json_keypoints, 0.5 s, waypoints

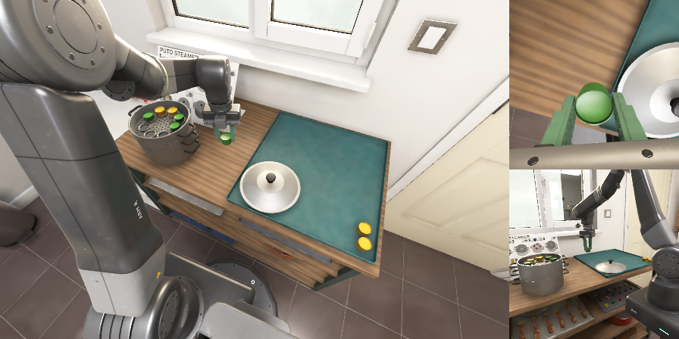R 125 -495 962, 0 0 -100, -94 -34 0, 38. Base. Camera -144 -71 1446, 21 -55 -81, -93 -36 0
{"arm": {"points": [125.6, -495.9, 1081.8, 152.4, -485.6, 961.7, 98.0, -505.3, 961.8]}, "base": [0.0, 0.0, 0.000]}

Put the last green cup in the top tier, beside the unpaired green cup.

{"arm": {"points": [320.3, -484.8, 1125.0, 342.4, -470.4, 1005.0, 297.7, -498.7, 1005.0]}}
